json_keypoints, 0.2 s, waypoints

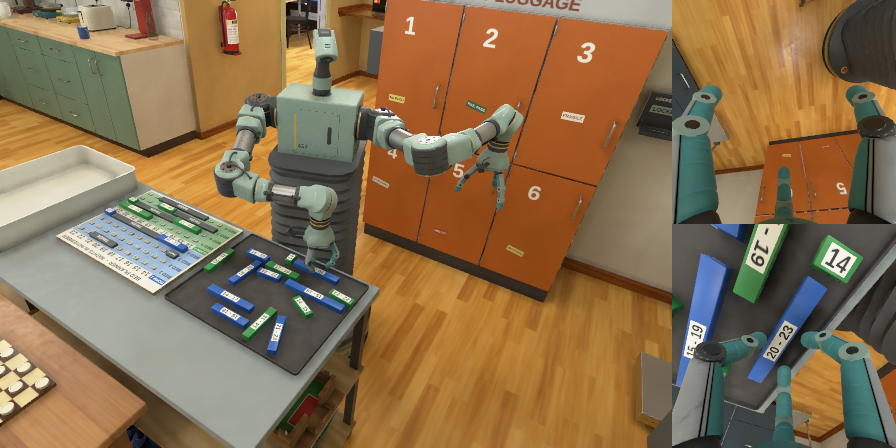R 421 98 43, 1 0 -100, -94 34 -1, 46, tips 0 -31 147, 27 15 147, -27 16 146. L 182 582 255, 0 0 -100, 0 -100 0, 142, tips 0 82 147, 71 -41 147, -71 -41 147. Base. Camera 1433 314 904, -82 -13 -56, -20 98 6
{"right": {"points": [420.1, 98.3, 162.7, 452.2, 86.6, 43.0, 389.9, 109.2, 42.4], "thumb": [0.0, -31.0, 146.6], "index": [26.8, 15.4, 146.7], "middle": [-27.0, 15.9, 146.4]}, "left": {"points": [182.5, 582.4, 375.5, 182.3, 501.1, 255.7, 182.2, 663.2, 255.3], "thumb": [0.0, 82.0, 146.6], "index": [71.1, -41.0, 146.5], "middle": [-71.1, -41.0, 146.5]}, "base": [0.0, 0.0, 0.000]}

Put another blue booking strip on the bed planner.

{"right": {"points": [420.6, 98.7, 156.3, 451.7, 87.5, 36.3, 389.5, 110.0, 36.3], "thumb": [0.0, -31.8, 146.7], "index": [26.3, 16.0, 146.9], "middle": [-26.8, 15.9, 146.7]}, "left": {"points": [182.5, 582.4, 375.4, 182.3, 501.3, 255.5, 182.3, 663.4, 255.4]}, "base": [0.0, -0.1, 0.000]}
